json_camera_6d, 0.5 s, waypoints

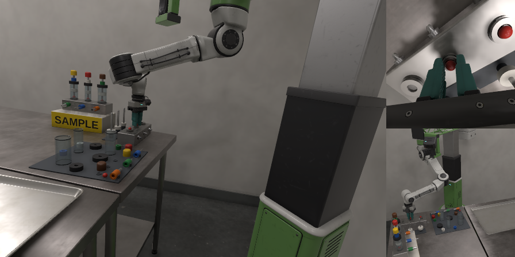R -305 -28 1141, -12 96 25, -53 15 -84, 20. Base. Camera 373, 12 -96 -24
{"arm": {"position": [-0.305, -0.028, 1.141], "rotation": [0.841, 0.234, -0.489, -0.527, 0.147, -0.837], "gripper": 0.020}, "base": [0.000, 0.000, 0.000]}

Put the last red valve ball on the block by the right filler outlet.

{"arm": {"position": [-0.303, -0.039, 1.136], "rotation": [0.840, 0.234, -0.489, -0.527, 0.147, -0.837], "gripper": 0.027}, "base": [0.000, 0.000, 0.000]}
